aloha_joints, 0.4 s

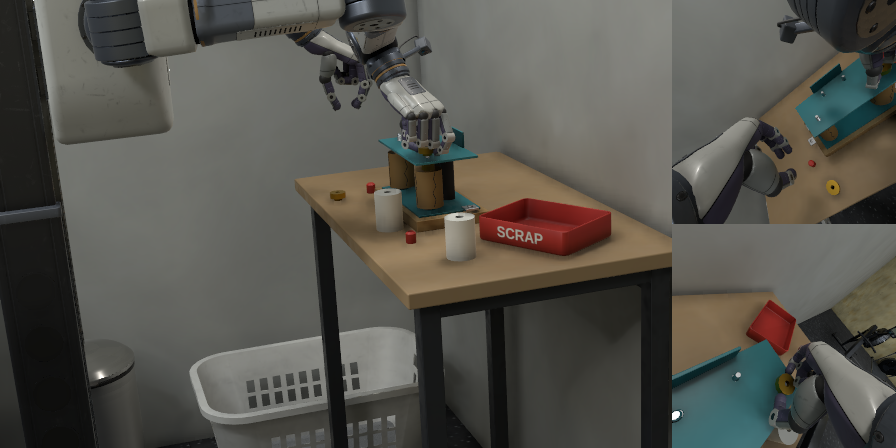R joints 94 9 -109 89 -108 101 -35, 546 -54 117, 0 0 -100, 43 -90 0, 19, tips 17 23 107, 17 70 108, 6 44 70, -10 41 62, -22 40 55. L joints 108 56 -115 134 52 -70 87, 471 185 181, 0 0 -100, -100 1 0, 21, tips 14 -29 124, 23 -65 125, 6 -65 125, -10 -40 66, -22 -39 60. Torso joints 697. Base. Camera -4 -1795 540, 21 94 -28, 97 -24 -8
[1.890, 0.975, -2.011, 2.332, 0.908, -1.215, 1.513, 0.22, 0.014, -0.029, 0.124, 0.023, -0.065, 0.125, 0.006, -0.065, 0.125, -0.010, -0.040, 0.066, -0.022, -0.039, 0.060, 1.634, 0.162, -1.907, 1.560, -1.879, 1.771, -0.612, 0.20, 0.017, 0.023, 0.107, 0.017, 0.070, 0.108, 0.006, 0.044, 0.070, -0.010, 0.041, 0.062, -0.022, 0.040, 0.055, 0.697, 0.000, 0.000, 0.000]

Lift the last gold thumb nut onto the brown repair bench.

[1.888, 0.974, -2.012, 2.332, 0.906, -1.214, 1.514, 0.23, 0.015, -0.029, 0.124, 0.023, -0.066, 0.125, 0.006, -0.066, 0.125, -0.010, -0.040, 0.066, -0.021, -0.039, 0.060, 1.619, -0.002, -1.962, 1.079, -1.351, 1.898, -0.027, 0.19, 0.017, 0.023, 0.107, 0.017, 0.070, 0.108, 0.006, 0.044, 0.073, -0.010, 0.041, 0.064, -0.021, 0.040, 0.058, 0.698, 0.000, 0.000, 0.000]
